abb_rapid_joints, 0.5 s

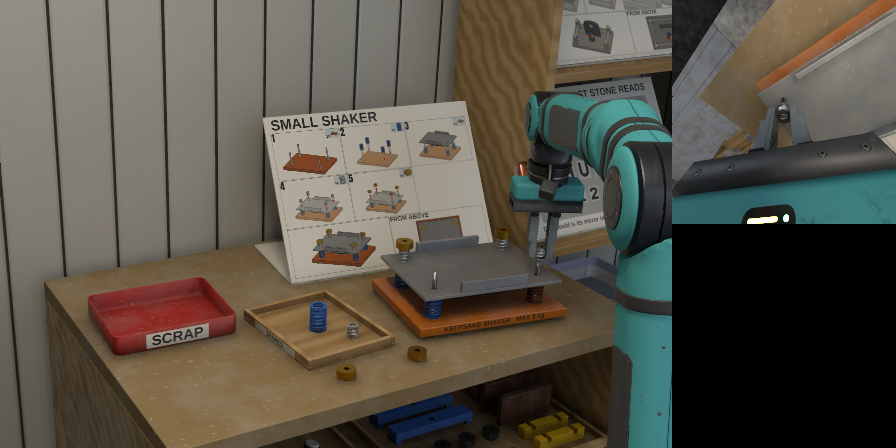R joints 45 7 94 1 78 -1, 546 -463 116, 0 0 -100, 69 73 0, 17. Camera -315 905 762, 65 -67 -36, -71 -71 3
MoveAbsJ [44.5,7.3,93.9,0.6,78.5,-1.3], vmax, fine, tool0;
g_MoveTo 17.1;

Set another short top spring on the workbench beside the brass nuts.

MoveAbsJ [38.5,2.7,96.3,0.4,81.0,23.3], vmax, fine, tool0;
g_MoveTo 0.0;
